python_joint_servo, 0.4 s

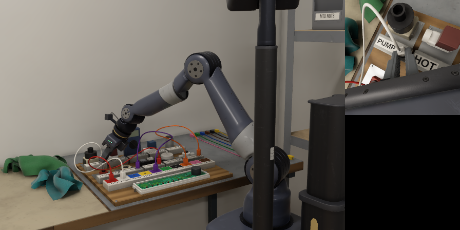R joints -22 41 75 15 28 -23, 639 261 55, 50 33 -80, 56 -83 0, 13. Torso joints 424. Base. Camera -724 911 547, 79 -57 -22, -59 -81 -3
arm.servo_j([-0.380, 0.719, 1.314, 0.262, 0.493, -0.401])
arm.gripper.move(0.013)
torso.move(0.424)
base.move(0.000, 0.000, 0.000)

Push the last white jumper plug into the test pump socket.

arm.servo_j([-0.382, 0.720, 1.303, 0.238, 0.517, -0.378])
arm.gripper.move(0.028)
